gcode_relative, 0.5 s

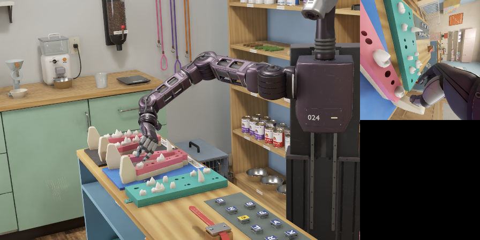R 157 -604 99, 50 -40 -77, 63 78 0, 20, tips 12 17 105, 13 62 106, 5 37 62, -8 34 55, -18 33 49. Base. Camera 1787 19 712, -92 -27 -27, -27 96 -5

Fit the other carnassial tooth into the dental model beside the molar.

G91 G1 X87.5 Y71.3 Z0.1 A0.1 B-0.1 C-7.9 S20.3
M100 (middle) -0.2 -0.1 0.9
M100 (little) -0.2 0.0 1.1
